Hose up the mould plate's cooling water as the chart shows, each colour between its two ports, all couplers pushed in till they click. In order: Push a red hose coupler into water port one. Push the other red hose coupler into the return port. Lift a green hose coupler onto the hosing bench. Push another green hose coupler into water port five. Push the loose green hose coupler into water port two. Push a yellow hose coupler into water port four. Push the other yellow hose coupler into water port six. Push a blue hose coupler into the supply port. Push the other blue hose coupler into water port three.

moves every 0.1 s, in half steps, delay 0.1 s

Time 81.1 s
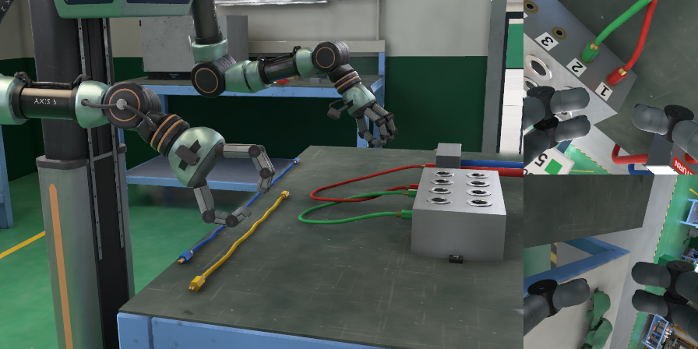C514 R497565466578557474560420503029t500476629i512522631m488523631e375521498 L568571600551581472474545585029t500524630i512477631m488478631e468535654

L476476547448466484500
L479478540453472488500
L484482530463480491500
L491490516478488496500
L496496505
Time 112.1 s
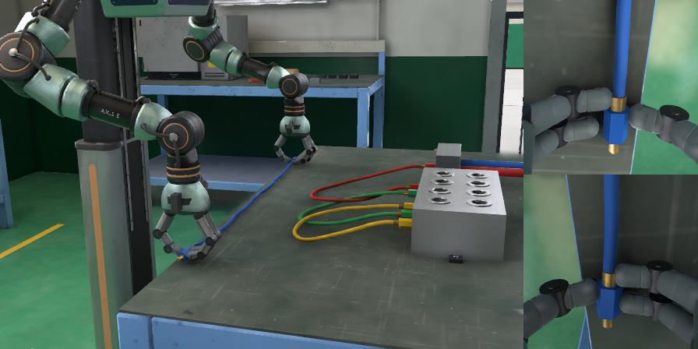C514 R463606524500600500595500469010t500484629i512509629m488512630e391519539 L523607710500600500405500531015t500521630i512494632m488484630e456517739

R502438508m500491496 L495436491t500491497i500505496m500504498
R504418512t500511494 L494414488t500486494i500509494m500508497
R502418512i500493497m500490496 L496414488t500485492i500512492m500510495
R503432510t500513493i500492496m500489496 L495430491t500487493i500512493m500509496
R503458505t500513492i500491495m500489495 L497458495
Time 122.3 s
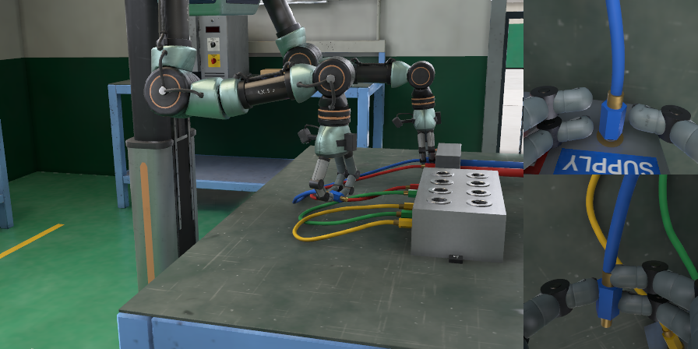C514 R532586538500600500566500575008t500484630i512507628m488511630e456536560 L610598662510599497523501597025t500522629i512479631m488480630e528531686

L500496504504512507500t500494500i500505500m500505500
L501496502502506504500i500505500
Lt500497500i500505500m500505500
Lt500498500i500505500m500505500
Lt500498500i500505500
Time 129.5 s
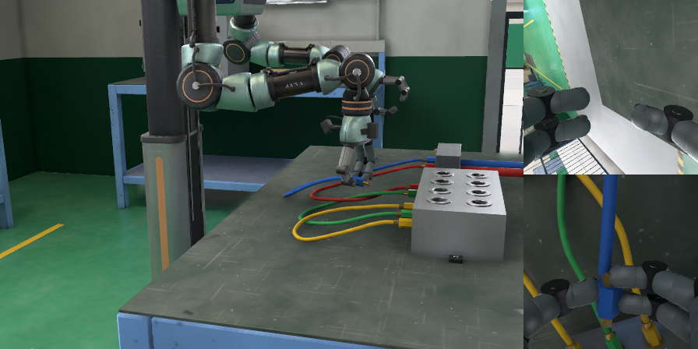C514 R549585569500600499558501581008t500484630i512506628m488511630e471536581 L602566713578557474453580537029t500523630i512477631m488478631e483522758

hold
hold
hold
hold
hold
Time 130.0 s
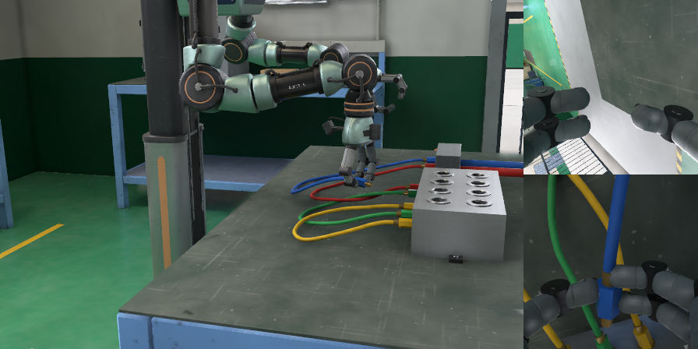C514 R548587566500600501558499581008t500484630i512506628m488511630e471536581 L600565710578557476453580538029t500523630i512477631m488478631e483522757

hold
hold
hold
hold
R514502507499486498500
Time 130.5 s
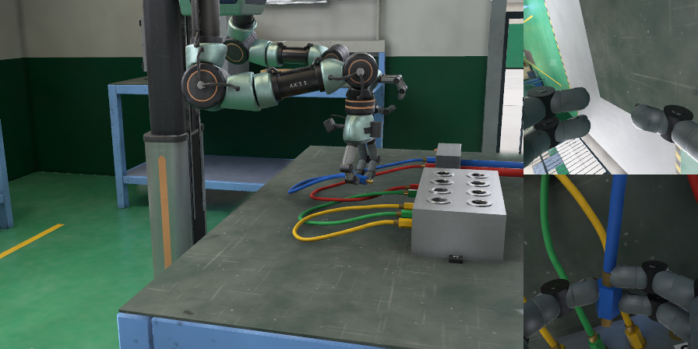C514 R549586567500600500558500581008t500484630i512506628m488511630e471536581 L601565712578557475453580538029t500523630i512477631m488478631e483522758

R532504520499470496500
R549508530498456494500
R557516531496450495500
R564538520496456495500
R562556510498466494500
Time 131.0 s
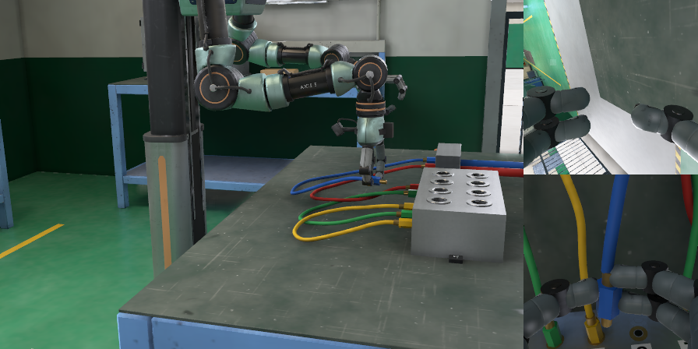C514 R560589573503600499530500595008t500484630i512506628m488511630e482537590 L601565712578557475453580538029t500523630i512477631m488478631e483522757

R545552499499482496500
R524536495499494498500
R509518496
hold
hold
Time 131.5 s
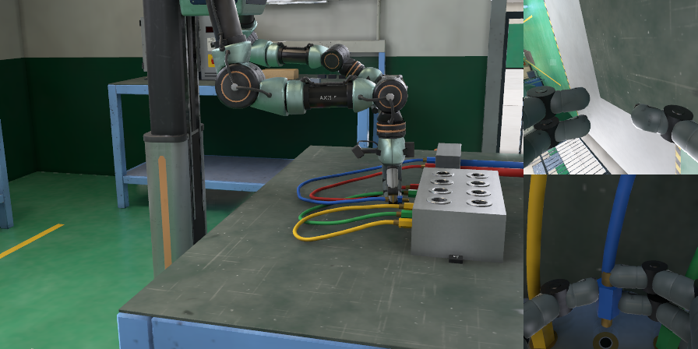C514 R569599573505600498518501598008t500484630i512507628m488511630e488536591 L601565712578557475453580538029t500523630i512477631m488478631e482522758

hold
R509498496
R520496492501502502500
R522496491
R517498493
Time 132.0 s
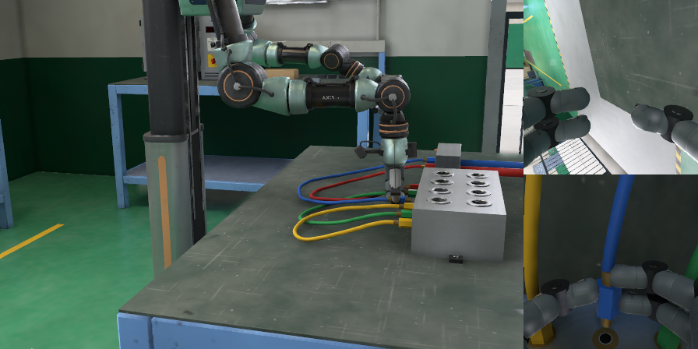C514 R571599572504600499519501598008t500484630i512506628m488511630e492535590 L601565712578557475453580538029t500523630i512477631m488478631e483522758

R513498495
R511498496
R511496496
R511498496
R511498496
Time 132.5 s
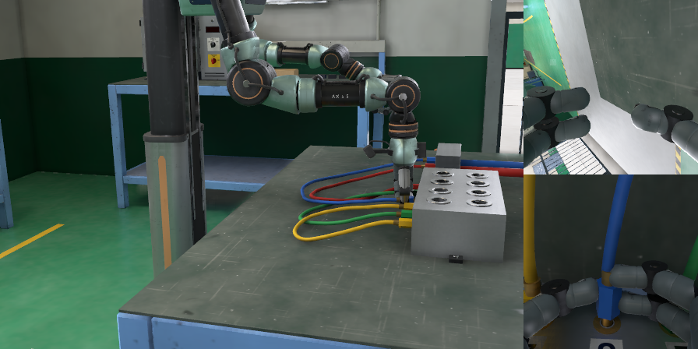C514 R574599571504600499519500598008t500484630i512507628m488511630e494534589 L601565712578557475453580538029t500523630i512477631m488478631e482522758

hold
hold
hold
R513498495501500502500
R522498491501500504500
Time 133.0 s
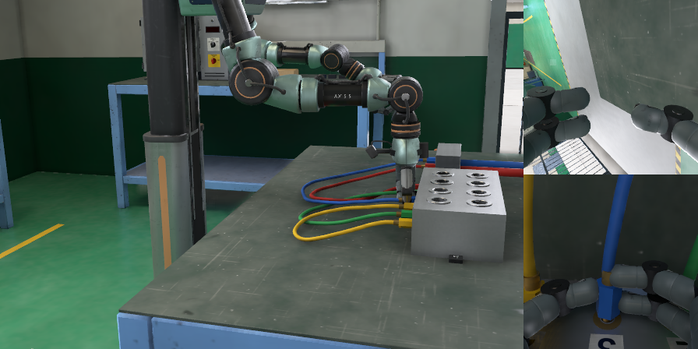C514 R575599571504600499519500598008t500484630i512507628m488511630e496534589 L601565712578557475453580538029t500523630i512477631m488478631e483522758

R532498487
R537496485
R537496485
R532498487
hold
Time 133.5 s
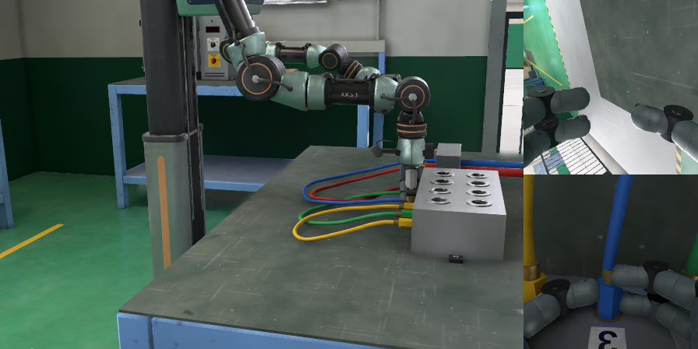C514 R577599571501600500520500598007t500485629i512507628m488511630e500532588 L600565712578557475454580538029t500523630i512477631m488478631e483522758

R530498488
R520498492
R509498496
R502498499
R494498502
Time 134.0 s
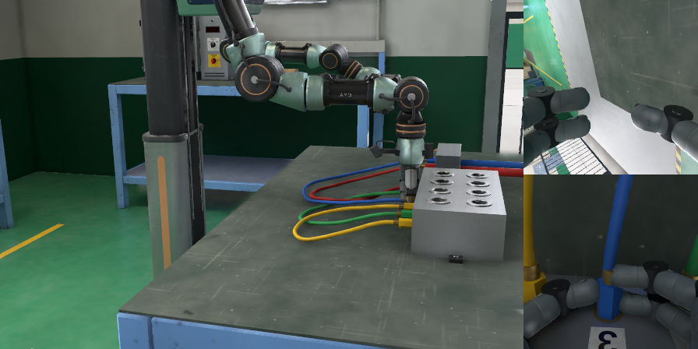C514 R577599571503600499519500598007t500485629i512507628m488511631e498533588 L600565712578557475453580538029t500523630i512477631m488478631e483522758

R494498502
hold
hold
R498498501t500513492i500492497
R499498498t500509495i500497499m500493496
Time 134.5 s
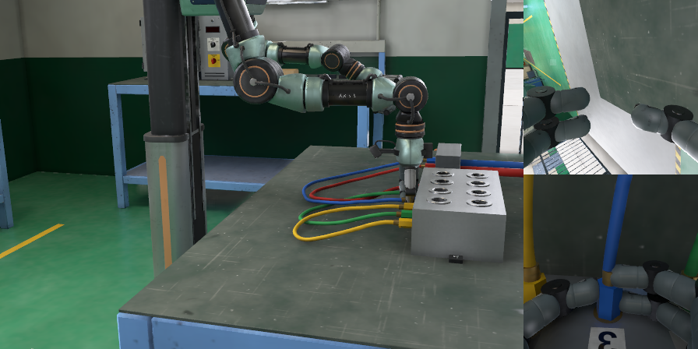C514 R577599571503600499519500598007t500485629i512507628m488511631e498533588 L601565712578557475453580538029t500523630i512477631m488478631e483522758

Rt500501498i500506501m500502498
R497496499t500495500i500512502m500508500
R496488500t500494500i500513502m500508500
R490474502t500493500i500511502m500508500
R480440504500506496500t500494501i500505501m500507501
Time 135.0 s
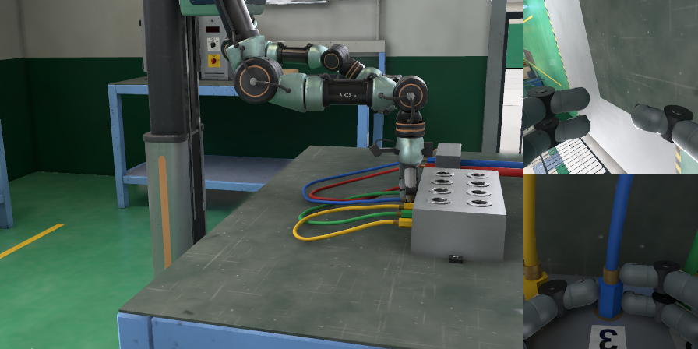C514 R576598571502600499519500598020t500481629i512518630m488517630e497533588 L601565712578557475453580538029t500523630i512477631m488478631e482522758

R469410504501512491500t500498500i500501500m500502500
R462408496501528480500t500501500i500499500
R462428485501542470500t500498500i500503500m500502500
R466452479504550462500t500489500i500511500m500511500
R470462478508552460500t500486506i500520511m500519511
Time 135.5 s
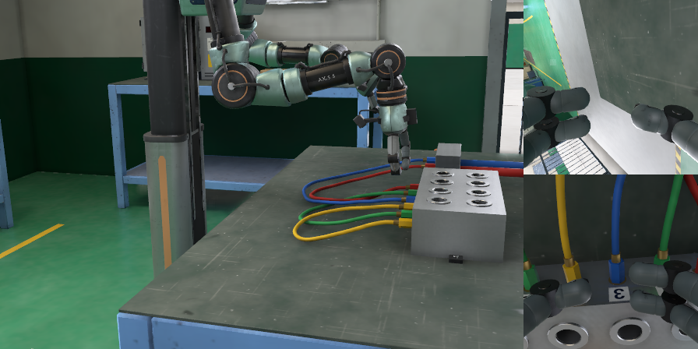C514 R569579569519598498540494591028t500477629i512522631m488522631e479536584 L601565712578557475453580538029t500523630i512477631m488478631e482522758

R472468479512550459500t500483513i500516513m500516513
R472468479514548460500t500488513m500510511
R472468479518546458500i500505506m500506506
R473468481522544457500m500503503
R473470481524542458500
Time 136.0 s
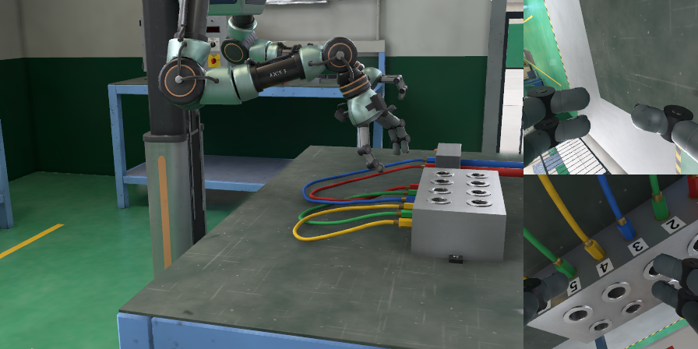C514 R564571564548588494567468567066t500458643i512541644m488541644e458532573 L601565712578557475453580538029t500523630i512477631m488478631e483522758

R472470479526540457500
R474470478530538456500t500499500
R475470480531536458500
R479474485528528463500
R486480491523520471500
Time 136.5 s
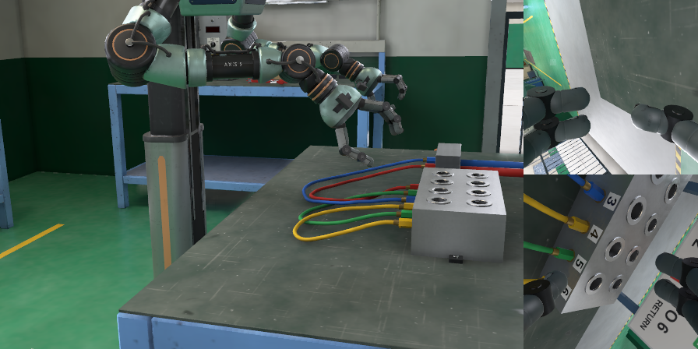C514 R558563558574567492566431530070t500456644i512543646m488543645e436515555 L601565712578557475453580538029t500523630i512477631m488478631e483522758

R491488495513510484500
hold
hold
hold
hold
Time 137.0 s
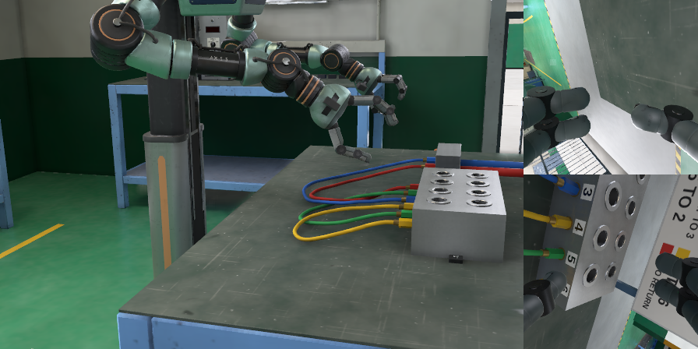C514 R556560557581557492558420516070t500456644i512543646m488543645e432509550 L601565712578557475453580538029t500523630i512477631m488478631e483522758

hold
hold
hold
hold
hold
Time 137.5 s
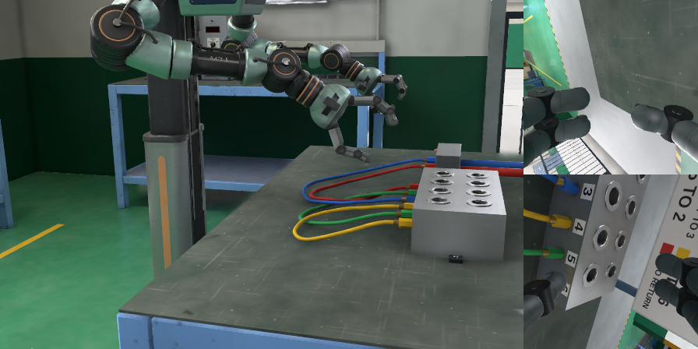C514 R556560557581557492558420516070t500456644i512543646m488543645e432509550 L601565712578557475453580538029t500523630i512477631m488478631e483522758

hold
hold
hold
hold
hold
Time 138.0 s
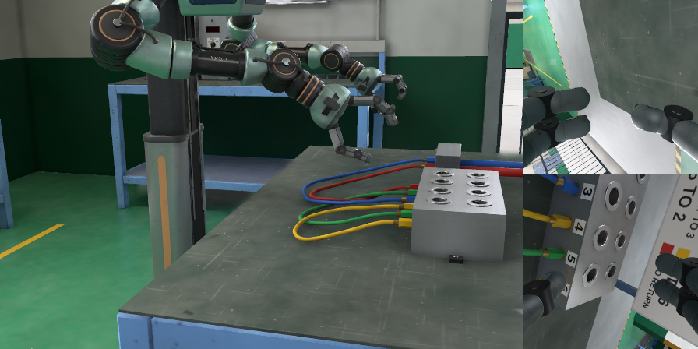C514 R556560557581557492558420516070t500456644i512543646m488543645e432509550 L601565712578557475453580538029t500523630i512477631m488478631e483522758

done
